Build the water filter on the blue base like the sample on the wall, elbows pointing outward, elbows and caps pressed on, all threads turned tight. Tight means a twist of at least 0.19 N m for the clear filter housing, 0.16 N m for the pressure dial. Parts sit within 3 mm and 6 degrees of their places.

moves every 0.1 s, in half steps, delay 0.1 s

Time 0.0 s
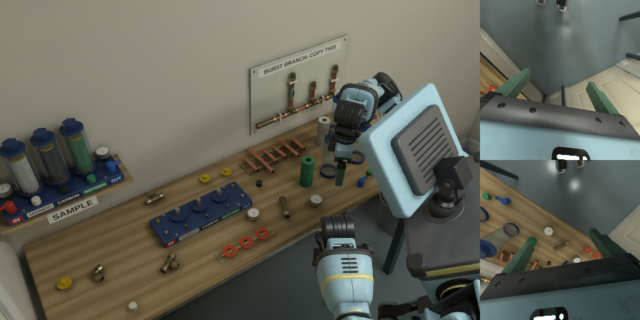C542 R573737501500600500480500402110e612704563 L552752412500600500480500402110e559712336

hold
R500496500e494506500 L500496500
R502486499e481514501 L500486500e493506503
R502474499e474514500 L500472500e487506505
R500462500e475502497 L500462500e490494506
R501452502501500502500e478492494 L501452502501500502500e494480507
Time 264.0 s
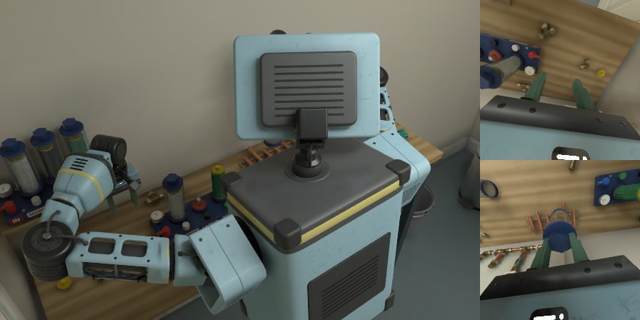C542 R522718567500600500425500434036e591682542 L414732463500600500417500445052e401681387

R426464431500468500500e444458491
R428466430500468500500e441460488
R428464430500468500500e436470486
R427462428499468503500e432476483
R428466430498468501500e428478478
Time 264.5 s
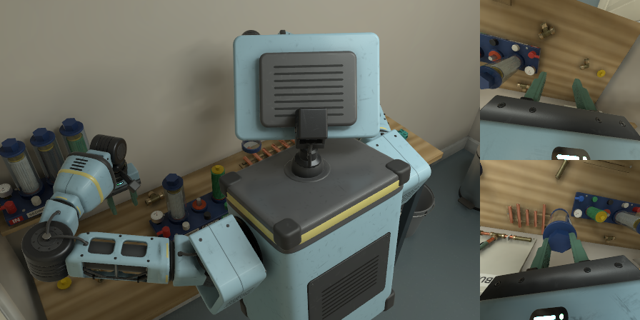C542 R502708548500600500449501414036e574673539 L414732463500600500417500445052e400681387

R426466431500468500500e426476472
R426466431500470500500
R435470438500474500500
R446474447501478502500
R461496462501484502500
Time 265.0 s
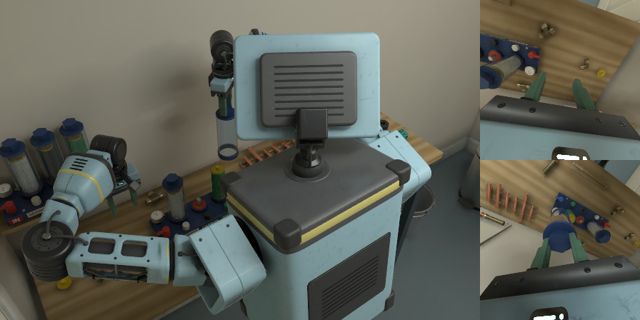C542 R483699530501600500474500403036e555667531 L414732463500600500417500445052e401681387

R475518476500490500500
R487526490500494500500
R497524497500496500500
R501516502
hold
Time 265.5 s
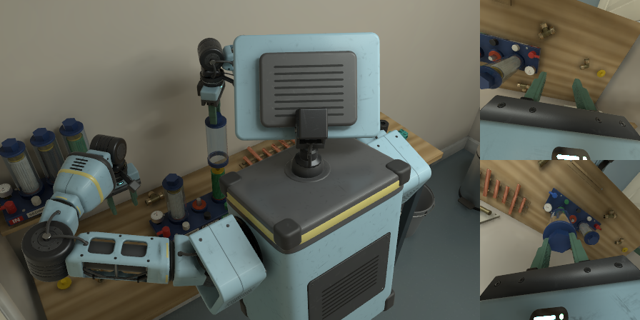C542 R478704526500600500482500402036e552670530 L414732463500600500417500445052e400681387

R500502500
hold
hold
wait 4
R502500499
hold
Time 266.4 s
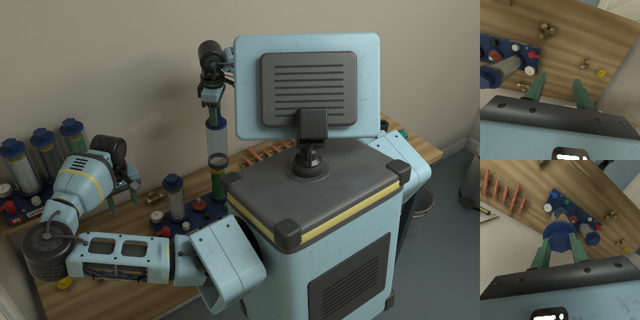C542 R478705526500600500481500402036e552670531 L414732463500600500417500445052e401681387

hold
R500498500
hold
R499500498
R497502497
R494504496
R494506496498500501500
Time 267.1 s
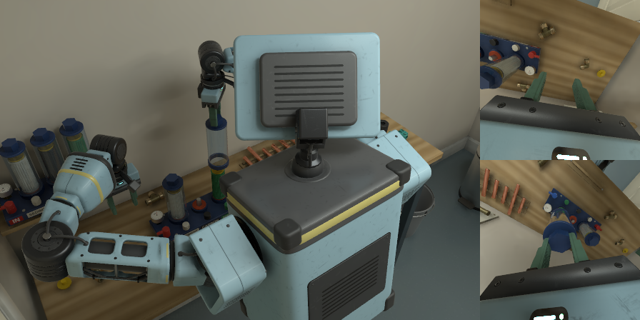C542 R478705525500600500482500402036e551670530 L414732463500600500417500445052e401681387

R496516495
R497534499
R500558500
R501578502
R501586502
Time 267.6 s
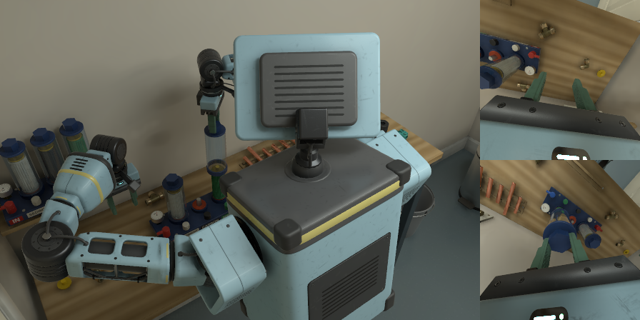C542 R477713525500600500481500402036e552674532 L414732463500600500417500445052e401681387

R499590503
R500582500e504536509
R499568498e502526506
R500550500
R500536500
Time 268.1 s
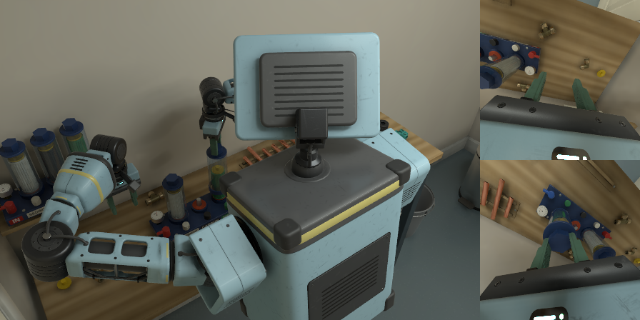C542 R477735525500600499482499402036e553685535 L414732463500600500417500445052e400681387

R500522500
R500510500
R500504500
hold
hold
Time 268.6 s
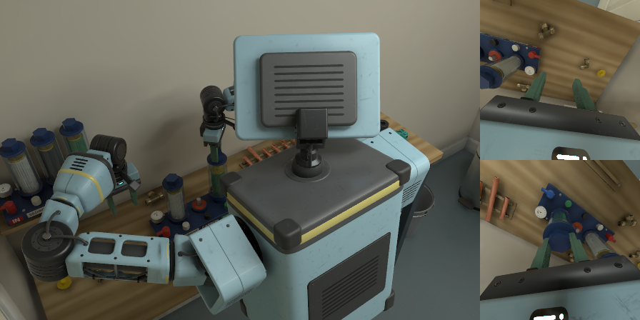C542 R477741525500600499482499402036e553688535 L414732463500600500417500445052e400681387

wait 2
R503500501
R503508501
R500514500
R500516500
R500514500
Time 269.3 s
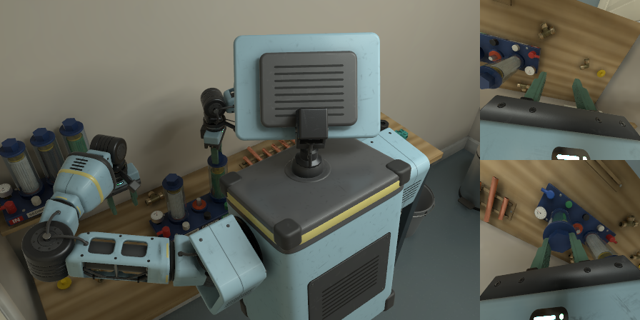C542 R477743525500600499482499402036e553689536 L414732463500600500417500445052e401681387

R503508501502500499500
hold
hold
hold
R503506501
R500502500502508499500
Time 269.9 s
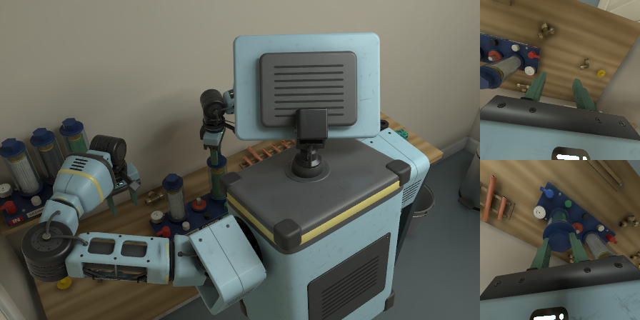C542 R476744524499600499482499402036e553690536 L414732463500600500417500445052e400681388

R500502500502544499500
R500502500501584497500
R500502500501604497500
R500502500501608497500
R500502500499608498500
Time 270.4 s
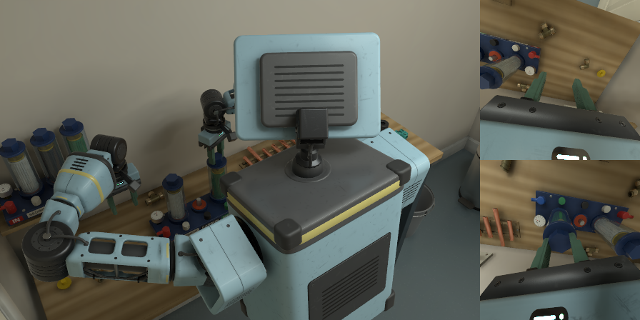C542 R476744525499600500428499431036e553689536 L414732463500600500417500445052e401681388

R500502500499608498500
R500500500498608496500
R500500500498608496500
R500500500498606496500
R500500500497606497500e497488497
